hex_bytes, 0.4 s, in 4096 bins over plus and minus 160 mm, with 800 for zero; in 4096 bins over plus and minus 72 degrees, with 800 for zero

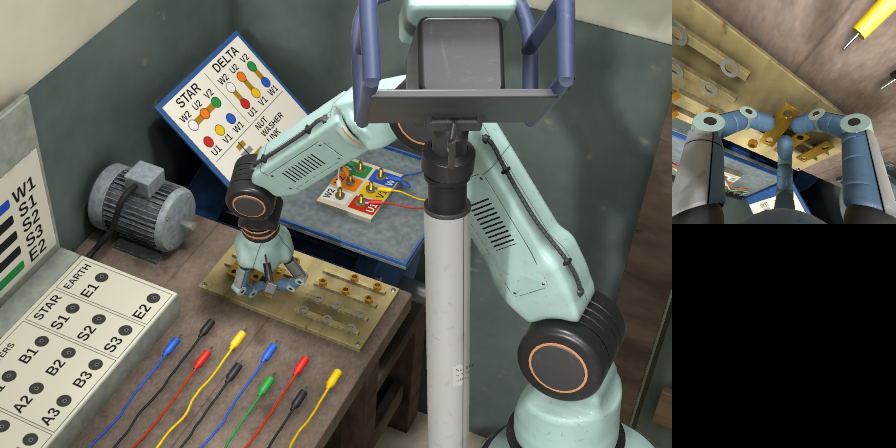R -89 1318 1294, 6 98 17, -94 0 35, 20, tips 0 -20 132, 14 9 132, -14 9 131. Base. Camera 1344, 1 67 74, 100 -2 0

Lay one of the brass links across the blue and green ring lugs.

5817906EE7F982A68CF67800800800800800800800800800800800800
